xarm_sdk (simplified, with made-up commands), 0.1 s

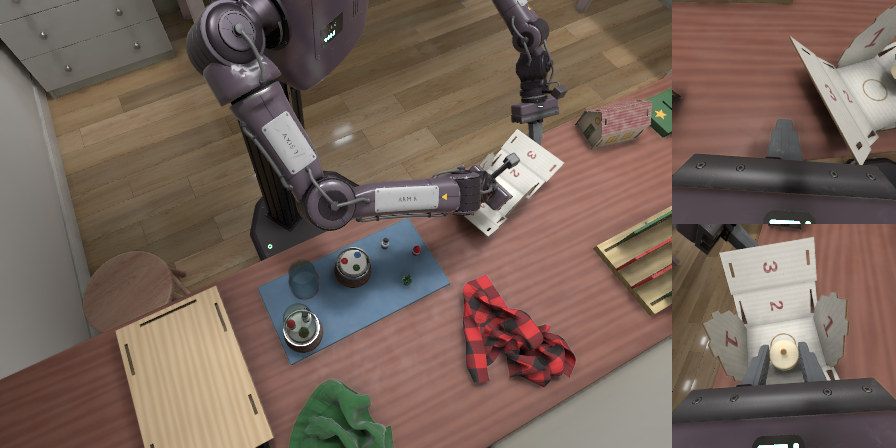R 536 120 51, 21 66 -72, 95 -31 -1, 37. L 567 325 29, 53 -42 -73, -62 -79 0, 0. Base. Camera 527 -564 970, -26 36 -89, 82 57 -1
right.set_servo_cartesian([536.0, 120.2, 51.0, -179.5, -43.8, 71.3])
right.set_gripper_position(282)
left.set_servo_cartesian([566.9, 325.2, 29.1, 179.8, -42.8, -38.0])
left.set_gripper_position(0)
base.move(0.0, 0.0, 0.0)

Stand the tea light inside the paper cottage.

right.set_servo_cartesian([539.0, 137.0, 32.5, -179.6, -43.8, 71.1])
right.set_gripper_position(262)
left.set_servo_cartesian([566.9, 325.2, 29.0, 179.9, -42.8, -38.1])
left.set_gripper_position(1)
base.move(-0.1, -0.2, 0.0)
